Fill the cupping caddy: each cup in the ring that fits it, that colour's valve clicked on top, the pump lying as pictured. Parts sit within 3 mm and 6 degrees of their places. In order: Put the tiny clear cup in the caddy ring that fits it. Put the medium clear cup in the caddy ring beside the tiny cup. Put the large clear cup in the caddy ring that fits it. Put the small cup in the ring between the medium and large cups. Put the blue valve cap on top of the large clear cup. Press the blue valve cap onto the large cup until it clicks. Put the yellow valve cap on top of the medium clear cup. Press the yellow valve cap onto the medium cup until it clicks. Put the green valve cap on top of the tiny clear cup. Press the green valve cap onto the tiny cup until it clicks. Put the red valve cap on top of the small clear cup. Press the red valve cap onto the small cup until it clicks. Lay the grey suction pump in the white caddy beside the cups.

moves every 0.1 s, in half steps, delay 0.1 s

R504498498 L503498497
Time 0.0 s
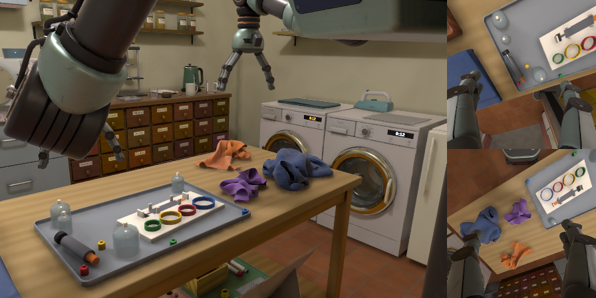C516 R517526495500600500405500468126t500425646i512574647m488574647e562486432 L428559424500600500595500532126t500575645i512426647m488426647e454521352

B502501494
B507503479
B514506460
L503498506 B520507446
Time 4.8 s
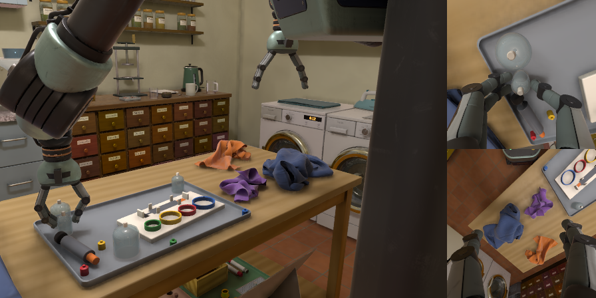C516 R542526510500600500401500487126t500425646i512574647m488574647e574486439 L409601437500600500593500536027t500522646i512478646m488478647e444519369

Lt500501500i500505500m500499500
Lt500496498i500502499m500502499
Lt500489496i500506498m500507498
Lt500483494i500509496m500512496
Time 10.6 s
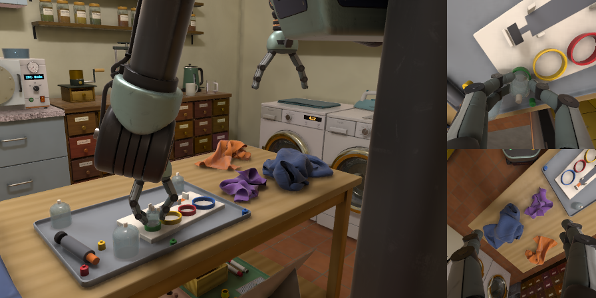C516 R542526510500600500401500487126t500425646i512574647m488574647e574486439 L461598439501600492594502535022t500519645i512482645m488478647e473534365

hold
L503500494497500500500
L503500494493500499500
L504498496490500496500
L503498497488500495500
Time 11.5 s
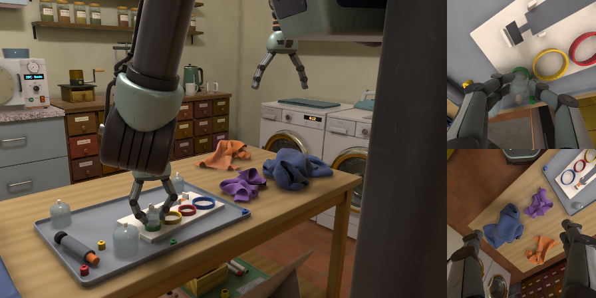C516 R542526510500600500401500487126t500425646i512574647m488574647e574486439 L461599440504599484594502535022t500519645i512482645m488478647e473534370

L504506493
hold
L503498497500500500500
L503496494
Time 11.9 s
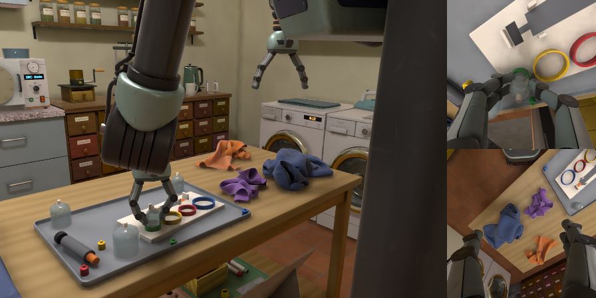C516 R542526510500600500401500487126t500425646i512574647m488574647e574486439 L461599440504599484594502535022t500519645i512482645m488478647e473534371

hold
hold
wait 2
L504500493499498499500
hold
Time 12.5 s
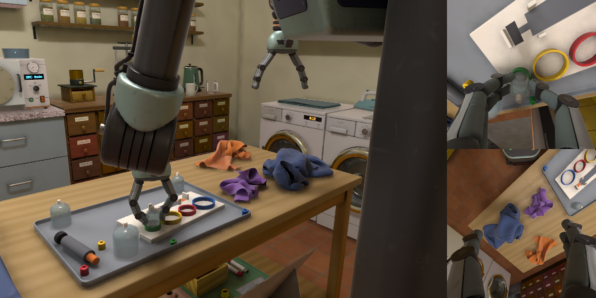C516 R542526510500600500401500487126t500425646i512574647m488574647e574486439 L461599440504599484594502535022t500519645i512482645m488478647e473534370

L503500494
L503502494
L503504494
L504504493
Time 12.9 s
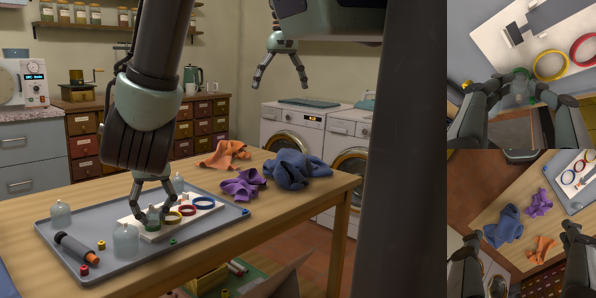C516 R542526510500600500401500487126t500425646i512574647m488574647e574486439 L461599440504599484594502535022t500519645i512482645m488478647e472534370

L504504493
hold
hold
L503498497
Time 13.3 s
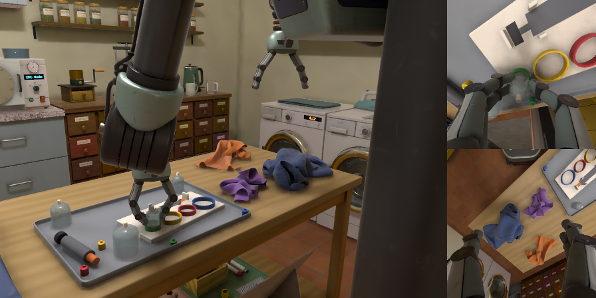C516 R542526510500600500401500487126t500425646i512574647m488574647e574486439 L461599440504599484594502535022t500519645i512482645m488479647e472534371

L503498494
L503498494
hold
hold
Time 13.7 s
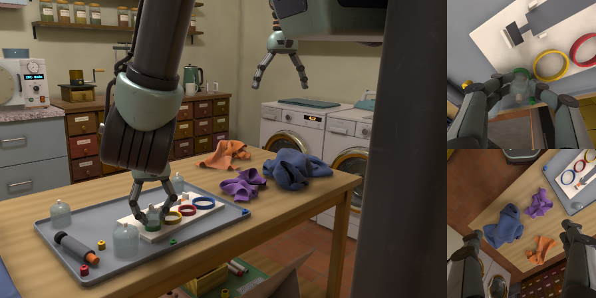C516 R542526510500600500401500487126t500425646i512574647m488574647e574486439 L461599440504599484594502535022t500519645i512482645m488478647e472534371

hold
L504498493t500490497i500505499m500510497
Lt500498500i500501500m500502500
Lt500501500i500499500m500499500
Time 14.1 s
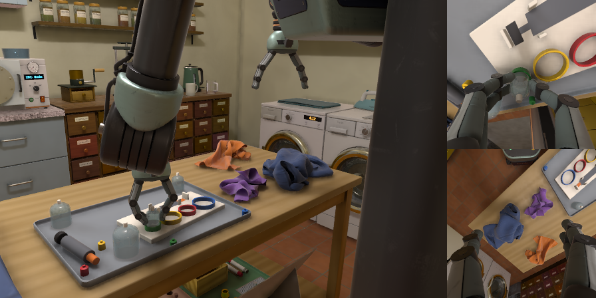C516 R542526510500600500401500487126t500425646i512574647m488574647e574486439 L461599440504599484594502535023t500520645i512482646m488478647e472534370

L503498494t500502500i500497500m500498500
L503496494t500503500i500496500m500497500
L501492496t500507500i500494500m500494500
L501486499t500512500i500488501m500491500
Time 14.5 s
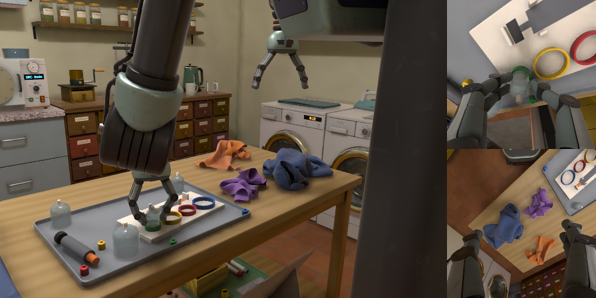C516 R542526510500600500401500487126t500425646i512574647m488574647e574486439 L461599439504599484594502535031t500524645i512477646m488475647e472534370

L501476499t500510500
L494462500t500506500i500493501
L473446503501504501500i500498500
L449442505504506501500
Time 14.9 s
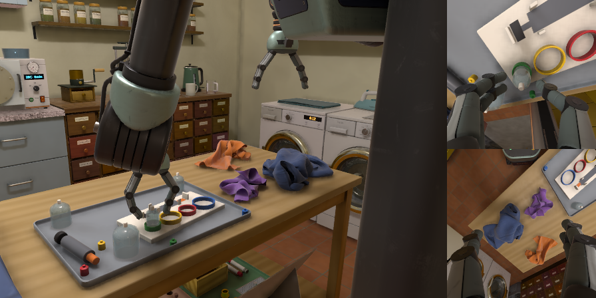C516 R543526510500600500401500487126t500425646i512574647m488574647e574486439 L459592439504599484594502535049t500533645i512468647m488467647e469533370

L423454508507508501500
L406474509509510502500
L394486509509512502500
L394494509510512501500
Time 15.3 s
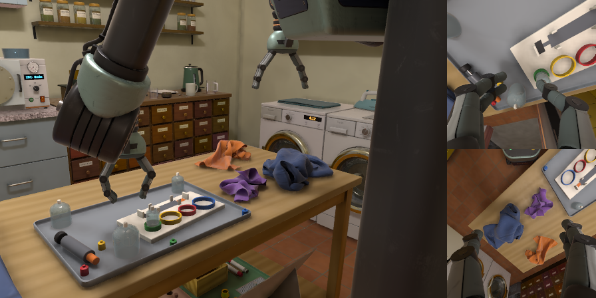C516 R542526510500600500401500487126t500425646i512574647m488574647e574486439 L443585441502599488596501529049t500533645i512468647m488467647e458528369

L396498511510512501500
L396496511511512502500
L399496511510512504500
L406498509509510502500
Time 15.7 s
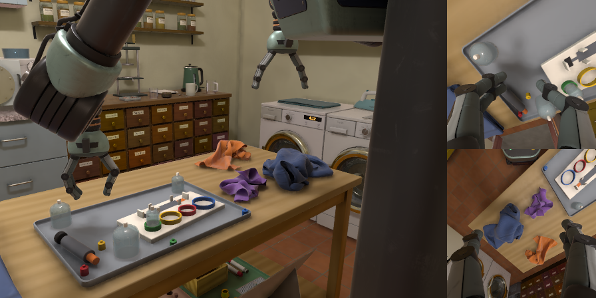C516 R542526510500600500401500487126t500425646i512574647m488574647e574486439 L419585445501600496598500520049t500533645i512468646m488467647e444519372

L414500508507508501500
L431504505507506501500
L456512504
L479516500
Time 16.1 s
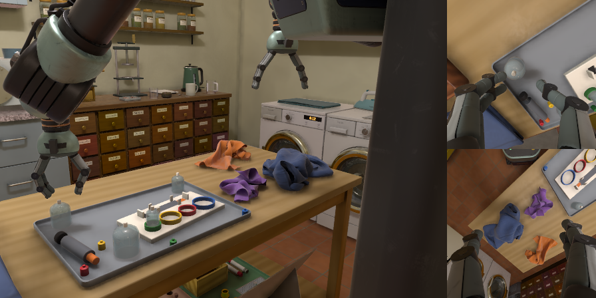C516 R542526510500600500401500487126t500425646i512574647m488574647e574486439 L404586446501600500599499515049t500533645i512468646m488467647e441514376

L493510499
L500504497
hold
hold
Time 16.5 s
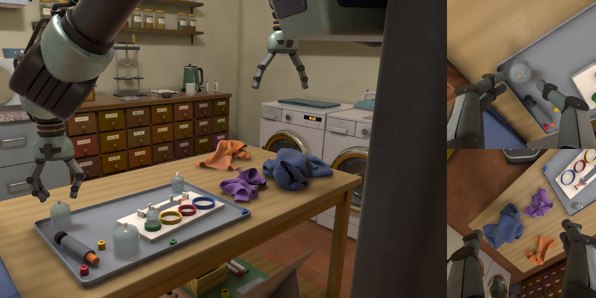C516 R543526510500600500401500487126t500425646i512574647m488574647e574486439 L402589447500600500599500515049t500533645i512468646m488467647e441514378

hold
L503508500500498500500t500504500i500496500m500496499
L503522500500496500500
L501538501500492500500m500497500
L501548501500490500500i500498500
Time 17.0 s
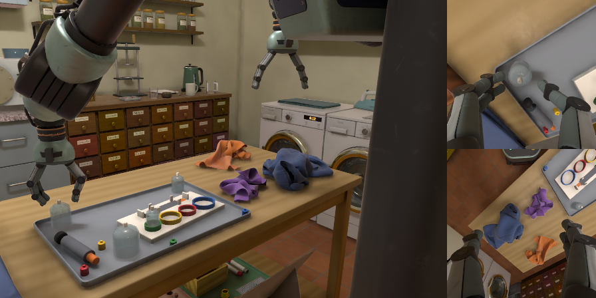C516 R542526510500600500401500487126t500425646i512574647m488574647e574486439 L402592447500600500599500517055t500536645i512465646m488464646e442514380

L503548500500492500500
L503534497
L503518497
hold
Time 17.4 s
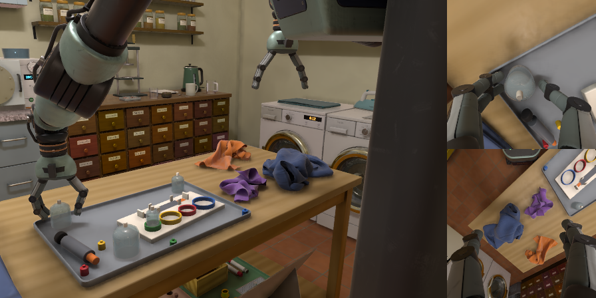C516 R542526510500600500401500487126t500425646i512574647m488574647e574486439 L402601447501600500598499522056t500537645i512464646m488463647e445515386

L503498497
L503498497
hold
hold
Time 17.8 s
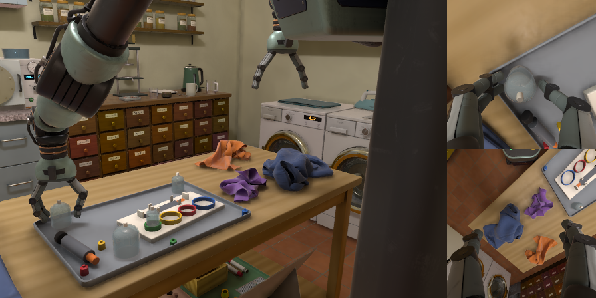C516 R542526510500600500401500487126t500425646i512574647m488574647e574486439 L402602447500600500598500522056t500537645i512464646m488463647e445515386

hold
hold
hold
L503494497
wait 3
Lt500495500i500505500m500505500
hold
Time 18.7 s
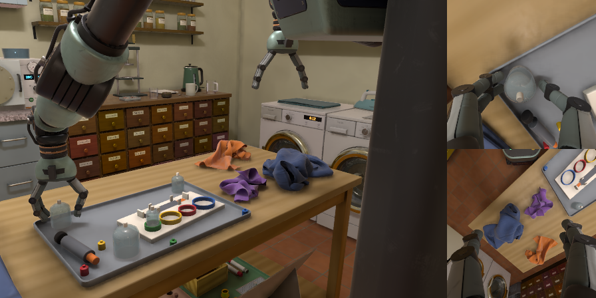C516 R542526510500600500401500487126t500425646i512574647m488574647e574486439 L402602447500600500598500522055t500536645i512464646m488464647e445515386

Lt500495500i500505500m500505500
Lt500495500i500505500m500505500
Lt500495500i500505500m500506500
Lt500495500i500505500m500506500
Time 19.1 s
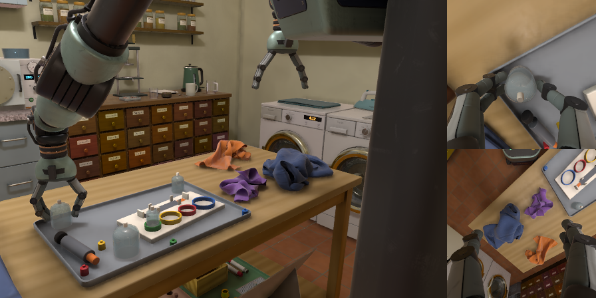C516 R542526510500600500401500487126t500425646i512574647m488574647e574486439 L402602447500600500598500522044t500531646i512470647m488469647e445515386

Lt500499500i500501500m500501500
Lt500492498i500505499m500505498
Lt500485496i500510498m500510497
Lt500481494i500514496m500514496
L504488498
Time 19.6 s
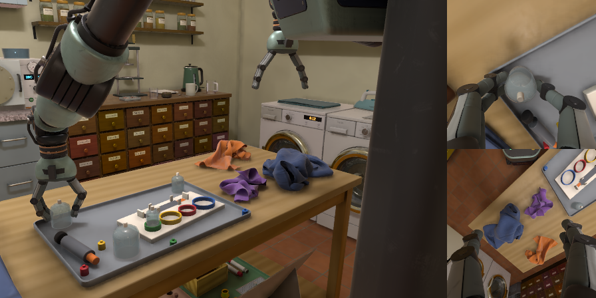C516 R542526510500600500401500487126t500425646i512574647m488574647e574486439 L402602447500600500598500522041t500529645i512471647m488471647e445515386

L507474498i500515496m500515496
L520456499t500482495
L540440498500502500500
L565436500500506500500
